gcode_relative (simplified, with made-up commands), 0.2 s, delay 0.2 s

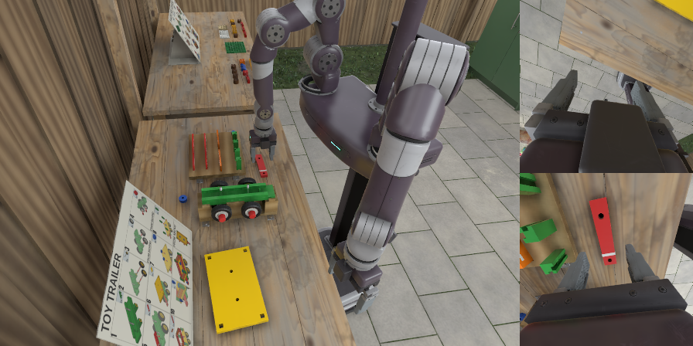R 235 -235 825, 0 0 -100, -98 21 0, 62. L 320 411 982, 0 0 -100, 0 -100 0, 94. Base. Camera 673 668 1693, -31 -65 -69, -91 41 3

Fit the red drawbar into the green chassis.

T1 G91 G1 X-1.0 Y0.4 Z-10.5
